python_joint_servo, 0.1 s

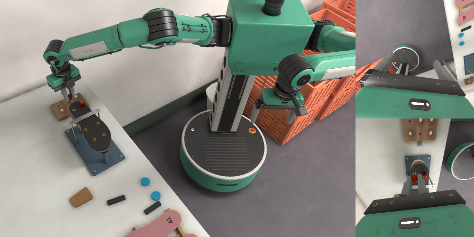R joints 127 29 105 79 49 68 -139, 340 -809 229, 0 0 -100, -70 71 0, 16. L joints 117 2 -93 72 -64 96 -109, 571 -97 386, 0 0 -100, 0 -100 0, 110. Torso joints 606. Base. Camera 1189 -475 1125, -64 8 -77, 3 100 7
right.servo_j([2.215, 0.501, 1.838, 1.375, 0.854, 1.184, -2.427])
right.gripper.move(0.016)
left.servo_j([2.040, 0.039, -1.621, 1.259, -1.115, 1.684, -1.906])
left.gripper.move(0.110)
torso.move(0.606)
base.move(0.000, 0.000, 0.000)

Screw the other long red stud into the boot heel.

right.servo_j([2.221, 0.506, 1.876, 1.377, 0.834, 1.153, -2.543])
right.gripper.move(0.009)
left.servo_j([2.041, 0.039, -1.620, 1.261, -1.115, 1.683, -1.905])
